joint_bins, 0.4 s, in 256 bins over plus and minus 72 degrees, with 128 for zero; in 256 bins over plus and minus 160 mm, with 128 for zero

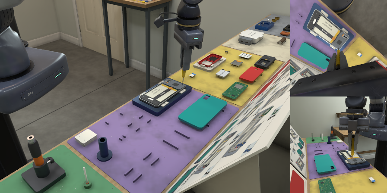R joints -27 54 67 0 59 -9, 553 246 99, 0 -1 -100, -58 81 -1, 11. Torso joints 545. Base. Camera 713 -456 449, -33 77 -55, 92 38 -1

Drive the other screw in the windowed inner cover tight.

129 128 128 129 128 217 0 128 128 128 128
